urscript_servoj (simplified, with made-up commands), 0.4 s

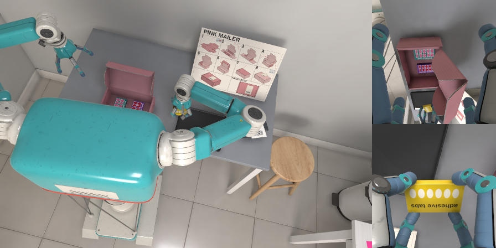R joints 47 65 -55 131 72 -91 19, 333 -265 119, 1 0 -100, 61 79 0, 61, tips 0 -37 123, 37 0 123, 0 37 123, -37 0 123. L joints 71 63 -48 121 97 -92 -68, 393 197 285, 6 -19 -98, 78 63 -7, 126, tips 0 72 123, 73 0 123, 0 -73 123, -73 0 123. Torso joints 441. Base. Camera -271 -241 1256, 43 -5 -90, 11 -99 10
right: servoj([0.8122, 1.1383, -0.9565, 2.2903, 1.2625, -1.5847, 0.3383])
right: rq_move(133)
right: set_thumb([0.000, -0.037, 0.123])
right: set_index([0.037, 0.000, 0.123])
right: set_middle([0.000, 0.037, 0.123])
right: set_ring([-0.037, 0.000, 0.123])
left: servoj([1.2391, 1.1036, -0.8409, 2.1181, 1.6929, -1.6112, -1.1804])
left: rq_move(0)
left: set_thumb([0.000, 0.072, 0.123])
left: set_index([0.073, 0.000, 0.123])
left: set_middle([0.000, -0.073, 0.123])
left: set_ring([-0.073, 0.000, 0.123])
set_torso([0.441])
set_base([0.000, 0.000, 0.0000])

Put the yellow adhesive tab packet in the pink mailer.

right: servoj([0.9120, 1.0187, -1.0580, 2.3424, 1.2474, -1.6247, -0.0809])
right: rq_move(162)
right: set_thumb([0.000, -0.026, 0.120])
right: set_index([0.021, 0.000, 0.119])
right: set_middle([0.000, 0.020, 0.119])
right: set_ring([-0.021, 0.000, 0.119])
left: set_index([0.072, 0.000, 0.123])
left: set_middle([0.000, -0.072, 0.123])
left: set_ring([-0.072, 0.000, 0.123])
set_base([0.000, 0.000, -0.0001])
